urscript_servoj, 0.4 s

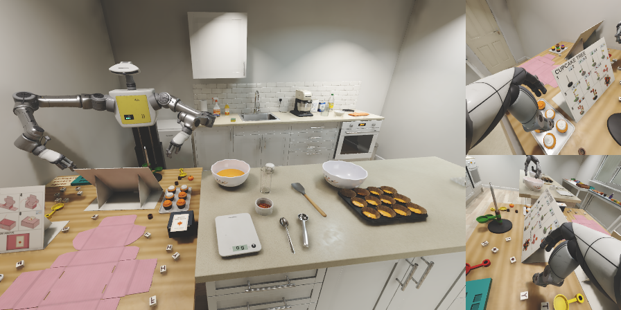R joints 70 85 -89 106 139 -43 -41, 514 -337 233, -32 22 -92, 57 82 0, 61, tips 12 12 134, 25 89 136, 7 90 135, -11 43 71. L joints 32 62 -20 109 88 -68 13, 611 294 301, -20 -34 -92, -85 52 0, 61, tips 12 -12 134, 25 -90 135, 7 -89 135, -11 -43 71. Torso joints 852. Base. Camera 1762 419 779, -89 19 -41, 22 98 -1
servoj([1.2247, 1.4757, -1.5586, 1.8499, 2.4240, -0.7540, -0.7205]) # right
rq_move(105) # right
set_thumb([0.012, 0.012, 0.134]) # right
set_index([0.025, 0.089, 0.136]) # right
set_middle([0.007, 0.090, 0.135]) # right
set_ring([-0.011, 0.043, 0.071]) # right
servoj([0.5512, 1.0761, -0.3511, 1.8994, 1.5339, -1.1875, 0.2302]) # left
rq_move(105) # left
set_thumb([0.012, -0.012, 0.134]) # left
set_index([0.025, -0.090, 0.135]) # left
set_middle([0.007, -0.089, 0.135]) # left
set_ring([-0.011, -0.043, 0.071]) # left
set_torso([0.852])
set_base([0.000, 0.000, 0.0000])

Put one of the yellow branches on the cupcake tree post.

servoj([1.2269, 1.4997, -1.5613, 1.8826, 2.4200, -0.7414, -0.7186]) # right
set_index([0.025, 0.090, 0.136]) # right
set_ring([-0.011, 0.044, 0.071]) # right
servoj([0.5338, 1.0925, -0.3371, 1.9348, 1.5349, -1.1823, 0.2454]) # left
rq_move(104) # left
set_thumb([0.013, -0.012, 0.134]) # left
set_base([0.037, 0.020, -0.0801])
